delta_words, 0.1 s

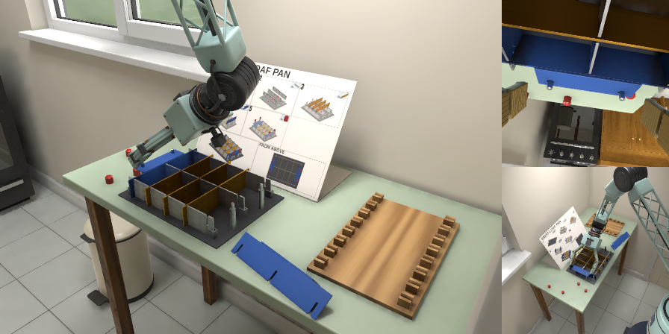R -237 454 940, -59 66 46, -61 1 -79, 150. Base. Camera 542, 0 47 88, 100 1 0

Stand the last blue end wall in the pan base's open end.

R right 24 up 21 near 25 tipnear 2 ccw 7 tipright 2 B500500500
